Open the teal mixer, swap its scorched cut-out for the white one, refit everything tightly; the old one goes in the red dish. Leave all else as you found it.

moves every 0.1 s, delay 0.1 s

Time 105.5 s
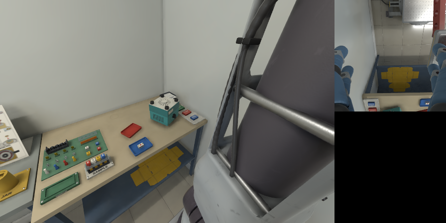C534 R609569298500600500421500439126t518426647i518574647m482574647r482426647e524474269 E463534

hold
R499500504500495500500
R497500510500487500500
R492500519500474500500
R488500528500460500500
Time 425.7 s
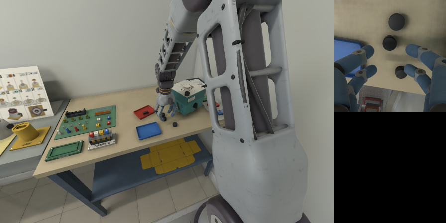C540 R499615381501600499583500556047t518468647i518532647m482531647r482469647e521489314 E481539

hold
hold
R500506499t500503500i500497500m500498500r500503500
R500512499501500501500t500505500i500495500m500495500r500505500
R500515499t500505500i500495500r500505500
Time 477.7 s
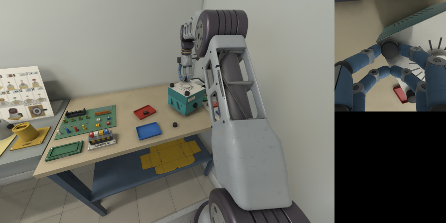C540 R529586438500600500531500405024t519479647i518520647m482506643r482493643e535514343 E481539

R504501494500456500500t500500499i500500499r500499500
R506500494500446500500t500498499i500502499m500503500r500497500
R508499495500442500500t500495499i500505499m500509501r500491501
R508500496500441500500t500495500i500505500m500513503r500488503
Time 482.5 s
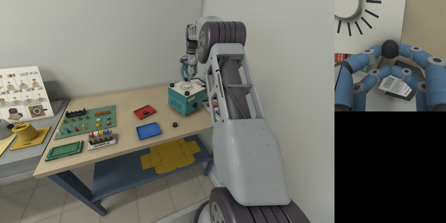C540 R537586442500600500439500579021t519482646i518519646m482506642r482495642e538519348 E481539

R503501492500560500500
R501501491500559500500
R499501491500559500500
R497501492500559500500
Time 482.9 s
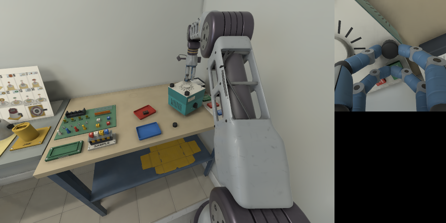C540 R538586438500600500522500598021t519482646i518519646m482506642r482495642e539514344 E481539

R495501492500559500500
R494501494500559500500
R493501495499560500500
R492501497499560500500
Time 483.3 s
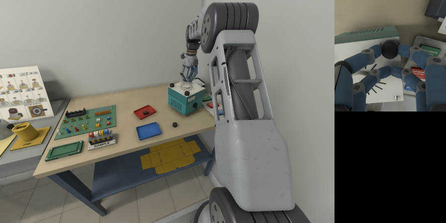C540 R536586436500600501589500546021t519481646i518518646m482506642r482495642e538510341 E481539

R491501499500559500500
R491501501500559500500
R492501503499559500500
R493501505499559500500
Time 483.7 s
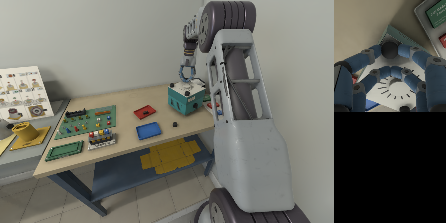C540 R532586435500600500592500461021t519481646i518518646m482506642r482495642e536510341 E481539

R494501506500558500500
R495501506500550500500
R497501505500539500500
R499501503500522500500
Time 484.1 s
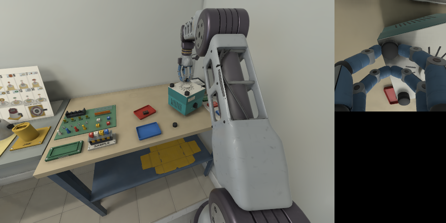C540 R529586438500600500538500407021t518481646i518519646m482506642r482495642e535513343 E481539

hold
hold
hold
Rt500510496i500487495m500494497r500506497
R500501499500496500500t500499500i500499500m500499500r500501500
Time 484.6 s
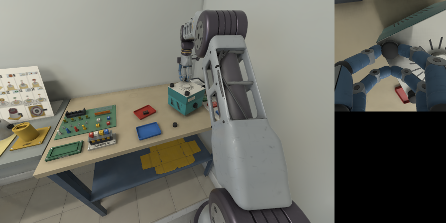C540 R529586438500600500526500403021t518481646i518519646m482506642r482495642e535514344 E481539

R501501498500484500500i500501500m500501500r500499500
R502500496500470500500
R504500494500456501500t500500499i500501500m500501500r500499500
R506500494500446500500t500499500
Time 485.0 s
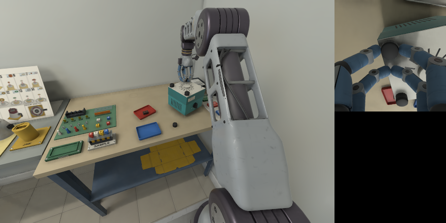C540 R530586437500600500555500416025t519479647i518521647m482508643r482493642e535513343 E481539

R508500495500441500500t500496500i500504500m500505501r500495501
R508500496500440500500t500495500m500511502r500488502
R509500498500441500500t500496500i500503500m500513503r500487503
R509499500500441500500t500499500i500501500r500489503
